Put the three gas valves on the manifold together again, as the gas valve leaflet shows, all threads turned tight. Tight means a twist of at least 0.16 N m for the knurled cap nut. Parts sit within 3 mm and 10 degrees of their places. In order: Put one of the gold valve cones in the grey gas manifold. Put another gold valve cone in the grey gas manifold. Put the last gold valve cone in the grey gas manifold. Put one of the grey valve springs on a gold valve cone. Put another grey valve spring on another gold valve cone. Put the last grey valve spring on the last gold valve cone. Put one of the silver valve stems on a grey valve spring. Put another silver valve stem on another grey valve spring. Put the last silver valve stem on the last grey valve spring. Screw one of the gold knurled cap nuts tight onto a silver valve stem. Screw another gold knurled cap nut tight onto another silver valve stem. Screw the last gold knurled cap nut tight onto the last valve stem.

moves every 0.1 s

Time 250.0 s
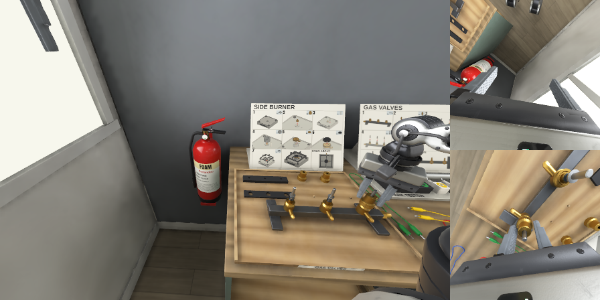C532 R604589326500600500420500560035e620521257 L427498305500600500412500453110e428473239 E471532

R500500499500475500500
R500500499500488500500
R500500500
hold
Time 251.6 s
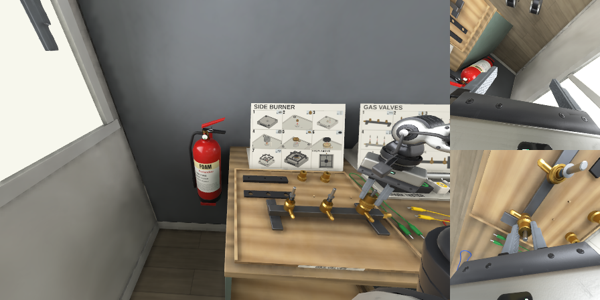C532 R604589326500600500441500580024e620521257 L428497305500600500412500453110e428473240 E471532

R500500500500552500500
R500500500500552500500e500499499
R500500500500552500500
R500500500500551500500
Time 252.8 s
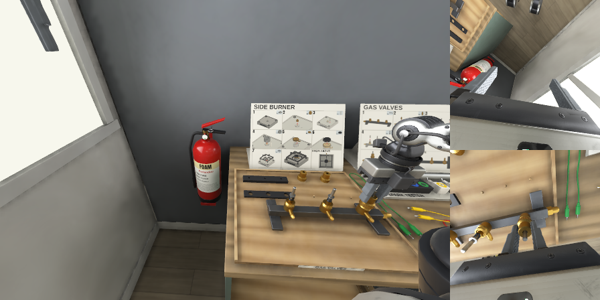C532 R604590326500600500599500484024e619517258 L428497305500600500412500453110e428473239 E471532

R499500499500552500500
R499500500500552500500e499497502
R499500500500552501500
R499500500500552501500
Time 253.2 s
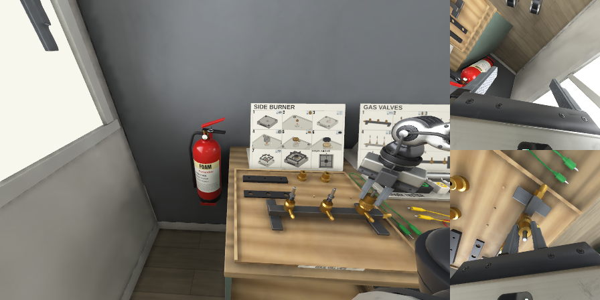C532 R604590326500600501558500419024e619515258 L428497305500600500412500453110e428473239 E471532

R499500500500551500500e499497502
R499500500500551500500
R499500500500552501500
R499500500500552501500e499497501
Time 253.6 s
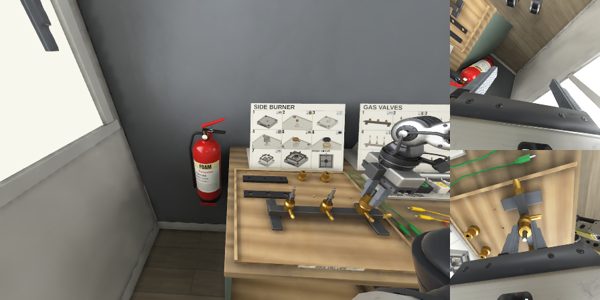C532 R604590326500600500483500401024e618513259 L428497305500600500412500453110e428473240 E471532

R499500500500552500500
R499500500500549500500
R499500500500538500500
R499500500500525500511e500500500
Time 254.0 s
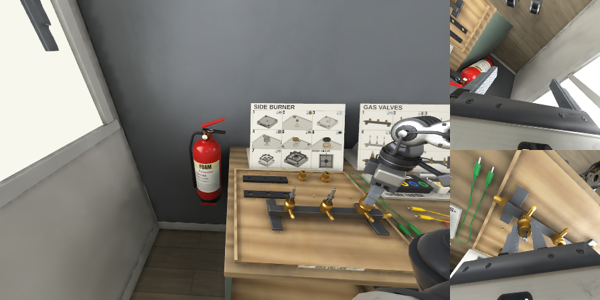C532 R604590326501600500424500435024e617511260 L428497305500600500412500453110e428473240 E471532

R499500500500512500500
hold
hold
R501500500500496500500
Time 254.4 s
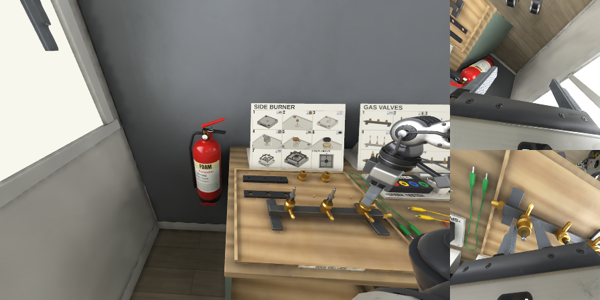C532 R604590326501600500417500444035e618511260 L428497305500600500412500453110e428473240 E471532

R501500500500478500500
R500500500500459500500
R500500500500450500500e502506498
R500500500500449500500
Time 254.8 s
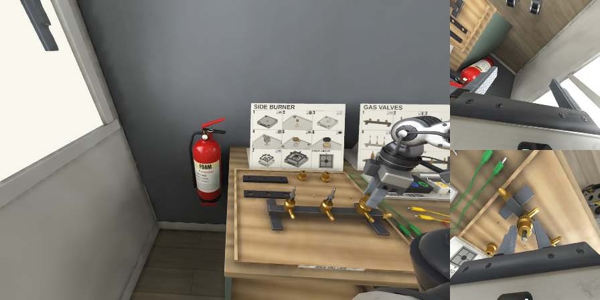C532 R604590326500600500456500410035e618513259 L428497305500600500412500453110e428473240 E471532

R500500500500449500500
R500500500500448500500e502506498
R500500500500448500500
R500500500500448500500
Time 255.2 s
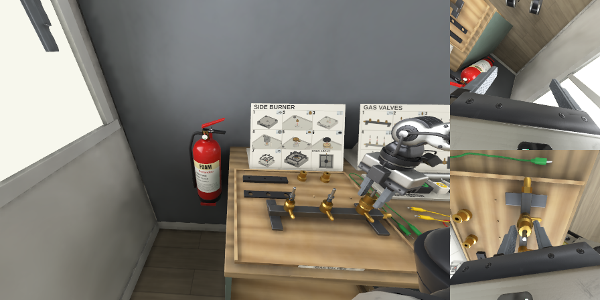C532 R604590326500600500523500403035e619515258 L428498305500600500412500453110e428473239 E471532

R500500500500448500500
R500500500500448500500e501505500
R500500500500449500500
R500500500500449500500
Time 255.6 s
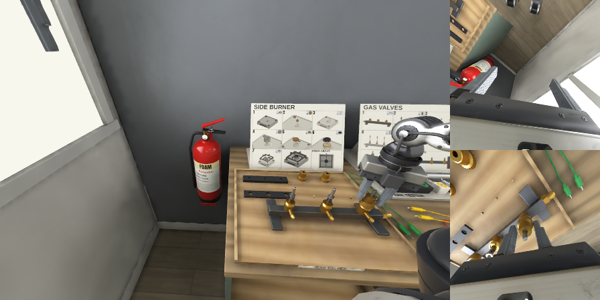C532 R604590326500600500586500448035e619516258 L428498305500600500412500453110e428473239 E471532

R500500500500448500500e501505500
R500500500500448500500
R500500500500449500500
R500500500500449500500e501505499
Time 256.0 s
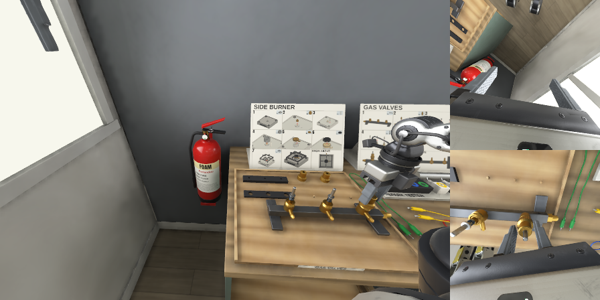C532 R604590326500600500594500533035e619518258 L428497305500600500412500453110e428473239 E471532

R500500500500448500500
R500500500500448500500
R500500500500448500500
R500500500500448500500e501505500
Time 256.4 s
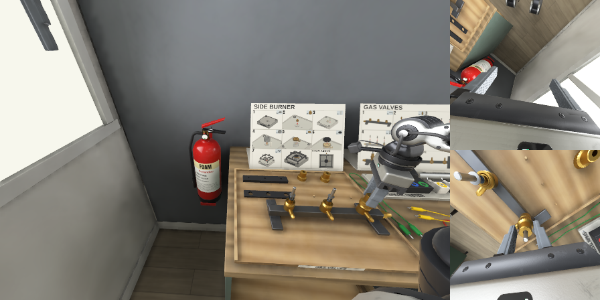C532 R604589326500600500542500591035e620519258 L428497305500600500412500453110e428473240 E471532

R500500500500449500500
R500500500500449500500
R500500500500448500500e500503501
R500500500500448500500
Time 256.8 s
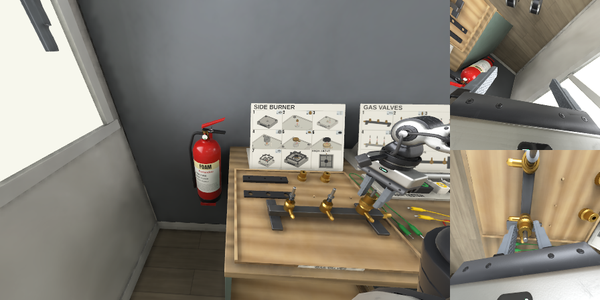C532 R604590326500600500466500594035e620520257 L427497305500600500412500452110e428473240 E471532

R500500500500448500500
R500500500500451500500e501504499
R500500500500462500500
R500500500500476500500
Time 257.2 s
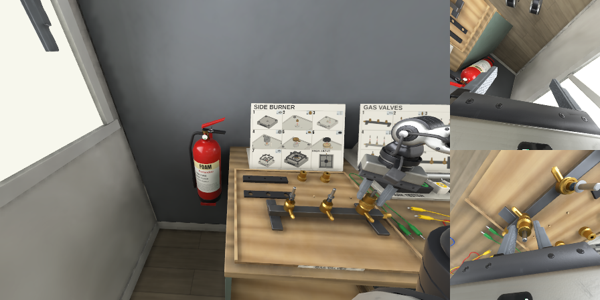C532 R604590326500600500413500549035e620522257 L428498305500600500412500453110e428473239 E471532

R500500500500488500500
hold
hold
R500500500500500500481
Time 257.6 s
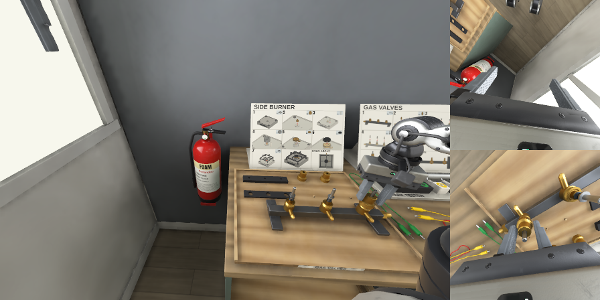C532 R604590326500600500408500540035e620522257 L428498305500600500412500453110e428473239 E471532

hold
hold
hold
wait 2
R500500500500522500500
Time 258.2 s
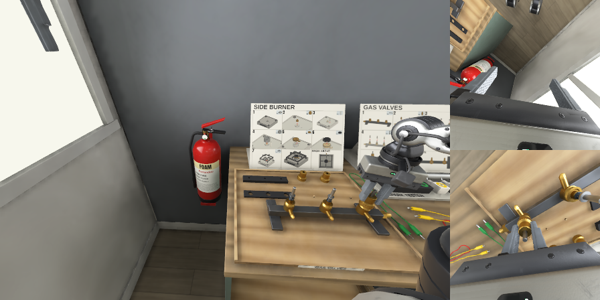C532 R604590326500600500410500544024e620522257 L428498305500600500412500453110e428473239 E471532

R500500500500544500500e500500500
R500500500500551500500
R500500500500552500500
R500500500500552500500
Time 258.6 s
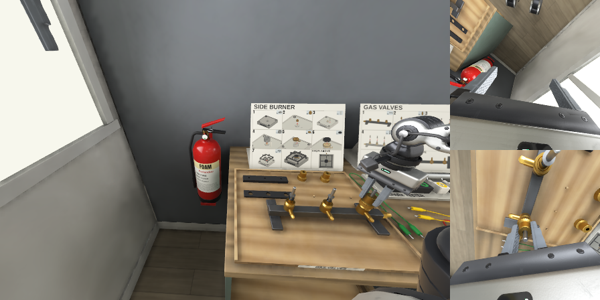C532 R604590326500600500466500594024e620520257 L428497305500600500412500453110e428473240 E471532

R500500500500552500500e500499500
R500500500500552500500
R500500500500552501500
R500500500500552501500e500499499
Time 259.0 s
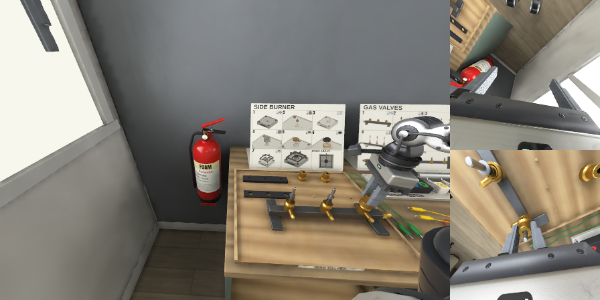C532 R604590326500600500544500590024e620519258 L428498305500600500412500453110e428473239 E471532

R500500500500551500500
R500500500500551500500
R500500500500552500500
R500500500500552500500e499498502
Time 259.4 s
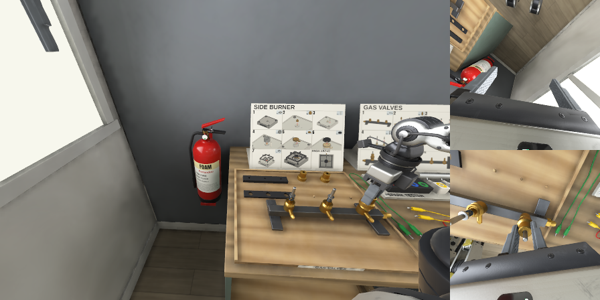C532 R604590326500600500594500533024e619518258 L428498305500600500412500453110e428473239 E471532

R500500500500552500500
R500500500500552500500
R499500500500552500500e500498500
R499501500500551500500
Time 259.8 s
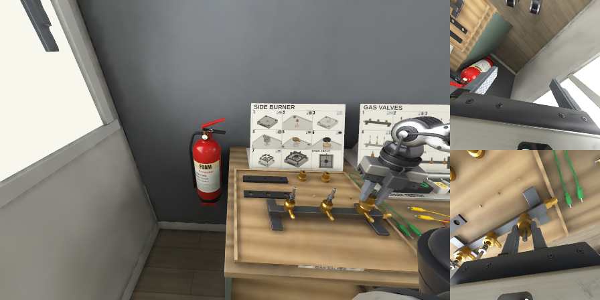C532 R604590326500600500590500456024e619517258 L428498305500600500412500453110e428473239 E471532

R499501500500551501500
R499501500500552501500
R499501500500552500500e499497501
R499501500500552500500
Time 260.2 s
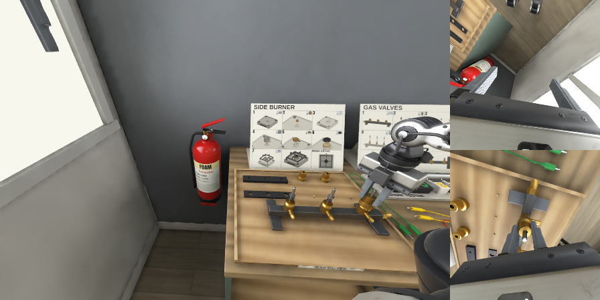C532 R604590326500600500532500405024e619515259 L427498305500600500412500453110e428473239 E471532

R499501500500552500500
R499501500500551500500e500498499
R499501500500551501500
R499501500500552501500
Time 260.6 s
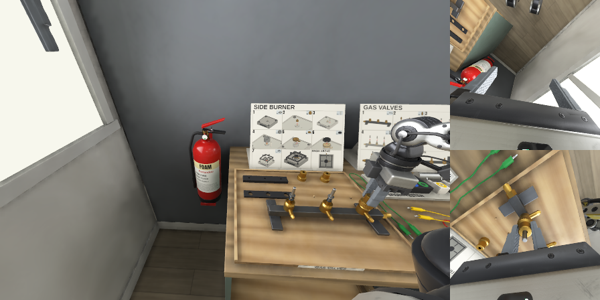C532 R604590326500600500456500410024e618513259 L428498305500600500412500453110e428473240 E471532

R499501500500550500500
R499500500500538500500e499498501
R499500500500524500511
R499500500500512500500
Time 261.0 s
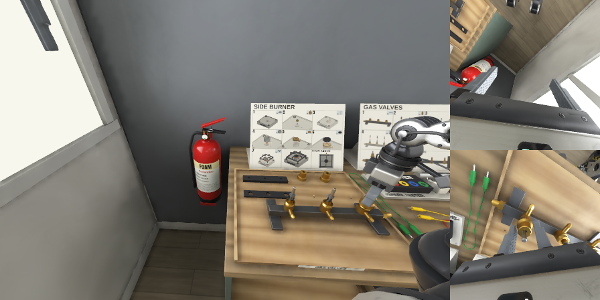C532 R604590326500600500418500443035e618512259 L428497305500600500412500453110e428473240 E471532

hold
hold
R501500500500496500500
R501500500500478500500
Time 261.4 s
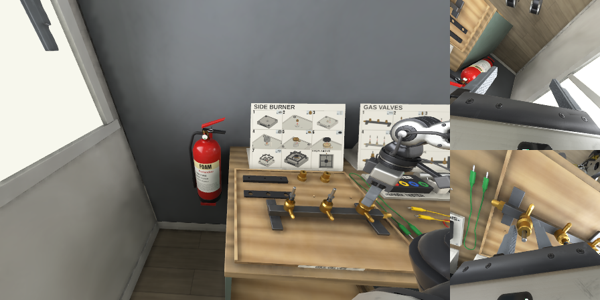C532 R604590326500600500421500438035e618512259 L428497305500600500412500453110e428473240 E471532

R500500500500459500500
R500500500500450500500e502507499
R500500500500448500500
R500500500500448500500
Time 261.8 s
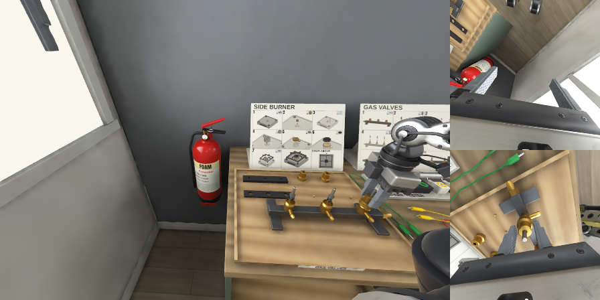C532 R604590326500600500485500401035e618514259 L428497305500600500412500453110e428473240 E471532

R500501500500449500500
R500500500500449500500e502506498
R500500500500448500500
R500500500500448500500
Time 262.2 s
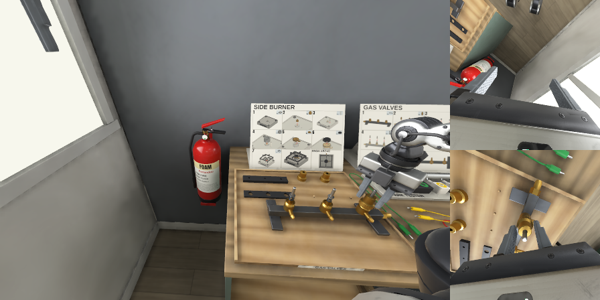C532 R604590326500600500551500414035e619515258 L428498305500600500412500453110e428473239 E471532

R500500500500448500500e501505499
R500500500500448500500
R500500500500449500500
R500500500500449500500e501504499
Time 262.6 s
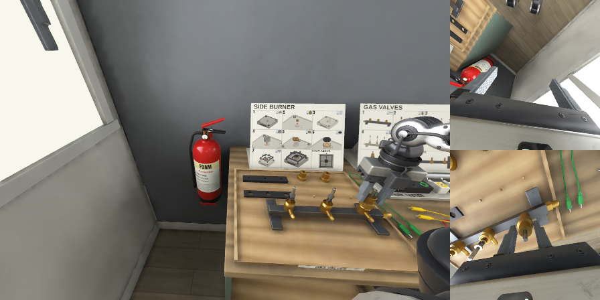C532 R604590326500600500599500485035e619517258 L428497305500600500412500453110e428473240 E471532

R500500500500448500500
R500500500500448500500
R500500500500449500500e501504499
R500500500500449500500
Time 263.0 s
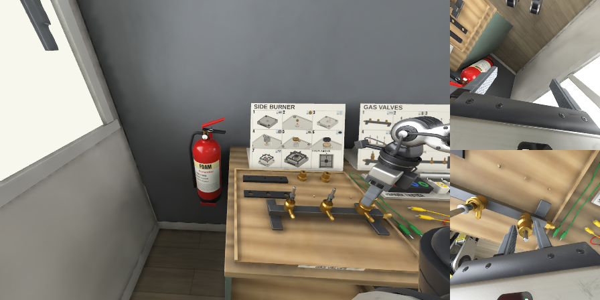C532 R604590326500600500580500559035e619518258 L428497305500600500412500453110e428473240 E471532

R500500500500448500500
R500500500500448500500e501504499
R500500500500448500500
R500500500500448500500
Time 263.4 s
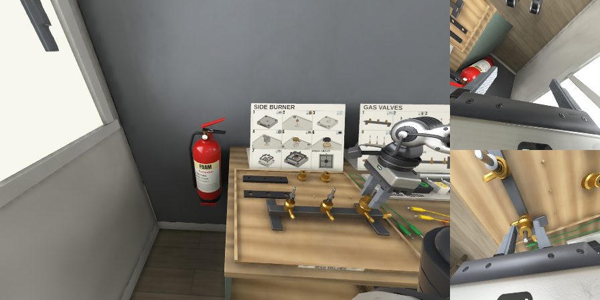C532 R604590326500600500514500599035e620520258 L428498305500600500412500453110e428473240 E471532

R500500500500449500500e501505499
R500500500500449500500
R500500500500448500500
R500500500499448500500
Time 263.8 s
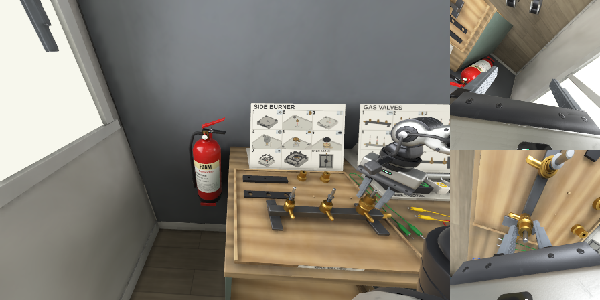C532 R604590326500600500440500580035e620521257 L428498305500600500412500453110e428473239 E471532

R500500500500451500500e500503501
R500500500500462500500
R500500500500475500500
R500500500500488500500
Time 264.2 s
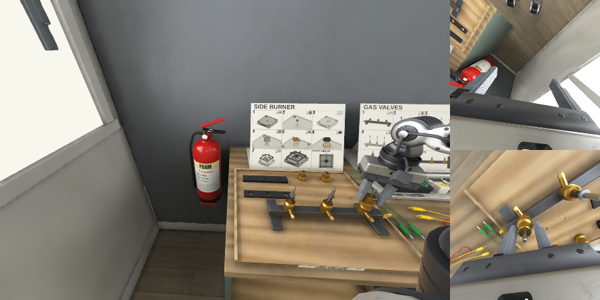C532 R604590326500600500409500541035e620521257 L428497305500600500412500453110e428473240 E471532

hold
hold
R500500500500500500481
hold
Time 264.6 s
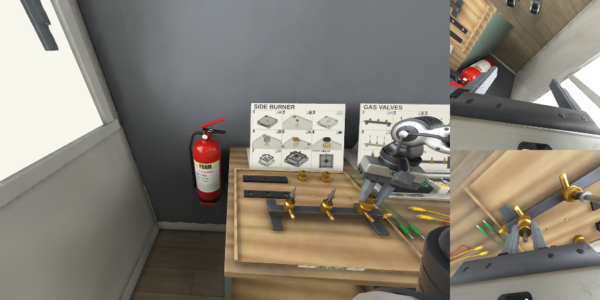C532 R604590326500600500408500540024e620521257 L428497305500600500412500453110e428473240 E471532

hold
hold
R500500500500500500491
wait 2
R500500500500522500500
R500500500500544500500e500500501
R500500500500551500500
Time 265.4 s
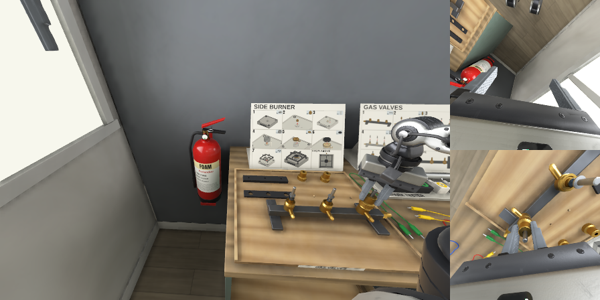C532 R604590326500600500426500567024e620521257 L428498305500600500412500453110e428473239 E471532

R500500500500551500500
R500500500500552500500e500500500
R500500500500552500500
R500500500500552500500
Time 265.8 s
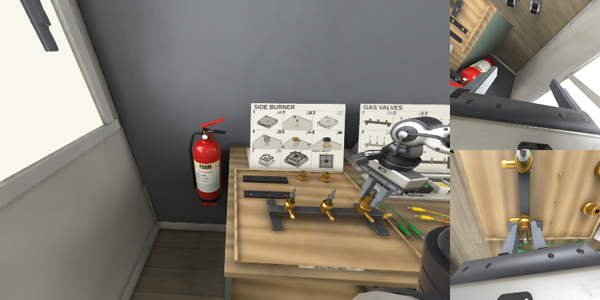C532 R604590326500600500485500599024e620521257 L427498305500600500412500452110e428473239 E471532

R500500500500552500500
R500500500500552500500e500498499
R500500500500552500500
R500500500500551500500
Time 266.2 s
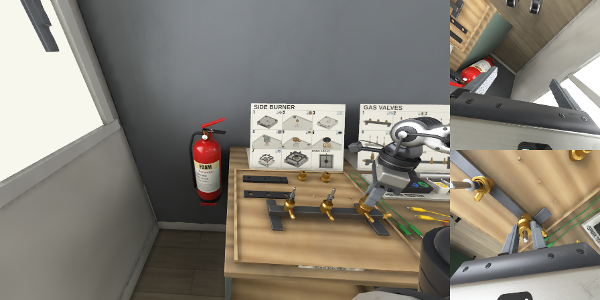C532 R604590326500600500568500574024e620519258 L428498305500600500412500453110e428473239 E471532

R500500500500551500500
R500500500500552500500e500499499
R500500500500552500500
R500500500500552500500
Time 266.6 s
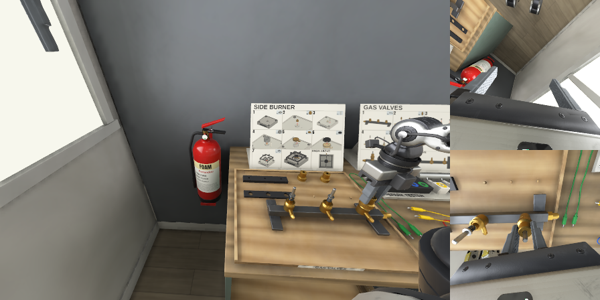C532 R604590326500600500600500504024e619518258 L427498305500600500412500453110e428473239 E471532

R499500499500552500500
R499500500500552500500e500498499
R499500500500551500500
R499500500500551500500
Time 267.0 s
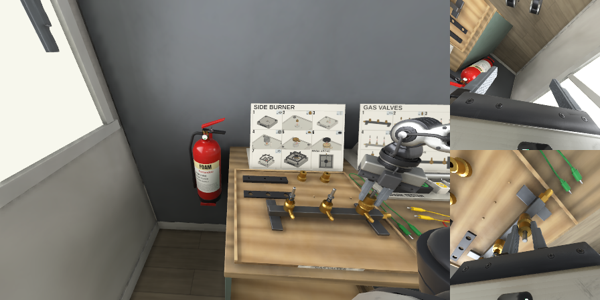C532 R604590326500600500573500432024e619516259 L428498305500600500412500453110e427473239 E471532

R499500500500552500500e499497500
R499500500500552500500
R499500500500552500500
R499500500500551500500e499497502
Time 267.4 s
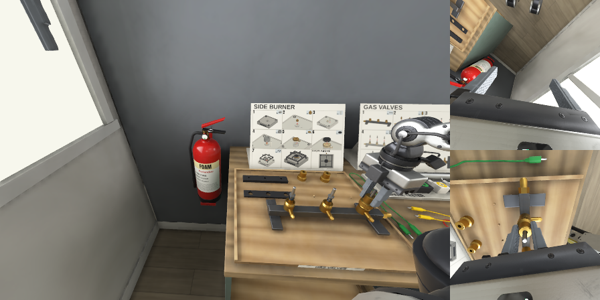C532 R604590326500600500503500400024e618514259 L428497305500600500412500453110e428473240 E471532

R499500500500551500500
R499500500500552500500
R499500500500550500500e499497501
R499500500500538500500
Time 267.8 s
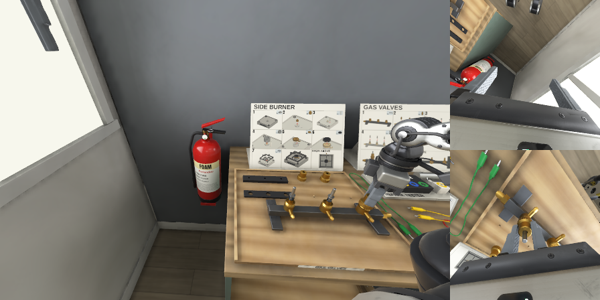C532 R604590326500600500432500426024e618512259 L428497305500600500412500453110e428473240 E471532

R499500500500524500520
R499500500500512500500
hold
hold
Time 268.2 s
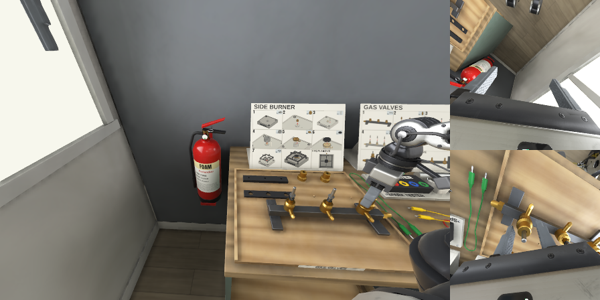C532 R604590326500600500417500444044e618512259 L428497305500600500412500453110e428473240 E471532

R501500500500496500500
R501501500500478500500
R500501500500459500500
R500501500500450500500e502507499
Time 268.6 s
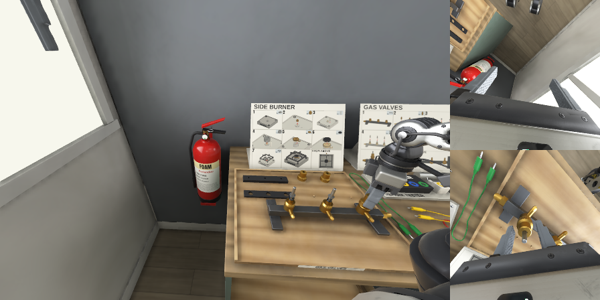C532 R604590326500600500440500420044e618512259 L428497305500600500412500453110e428473240 E471532

R500501500500448500500
R500501500500448500500
R500501500500449500500e502506499
R500501500500449500500
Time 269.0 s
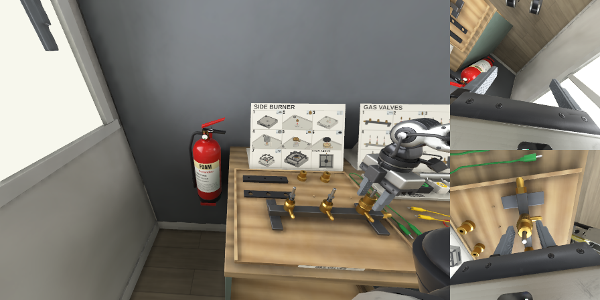C532 R604591326500600500514500401044e619515259 L428498305500600500412500453110e428473240 E471532

R500501500501448500500
R500501500501448500500
R500501500500448500500e501505500
R500501500500448499500
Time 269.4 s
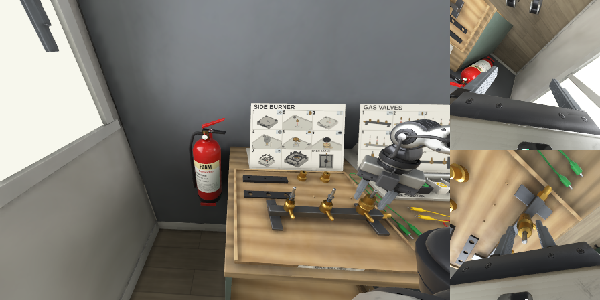C532 R604591326500600500580500441044e619516259 L427498305500600500412500453110e428473239 E471532

R500501501500449500500
R500501500500449500500e501505500
R500501500500448500500
R500501500500448500500
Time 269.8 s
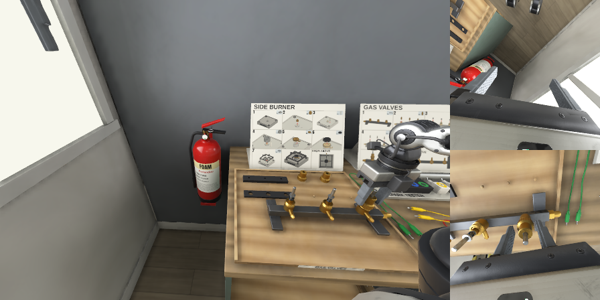C532 R604592326500600500599500515044e619518258 L428497305500600500412500453110e428473240 E471532

R500501500500449500500e501504499
R500501500500449500500
R500501500500448500500
R500501500500448500500
